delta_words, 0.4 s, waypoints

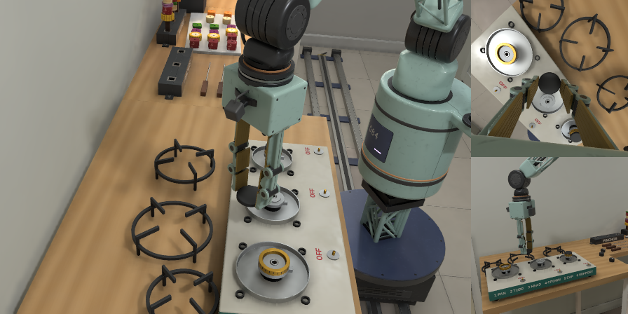R 72 592 722, 0 100 2, -66 -2 75, 54. Base. Camera 743, 4 59 81, 100 -7 0

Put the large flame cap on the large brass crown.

R right 32 down 5 near 99 tipnear 1 close 7 B500500500
